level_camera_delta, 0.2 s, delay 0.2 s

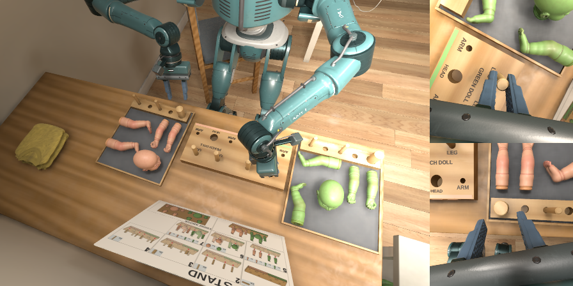R -190 639 511, -4 92 -38, -100 0 10, 48. L 128 654 232, 36 93 -2, -6 0 -100, 15. Base. Camera 755, -8 90 44, 100 8 0

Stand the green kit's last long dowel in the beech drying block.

R500500500 L500511500500500500485
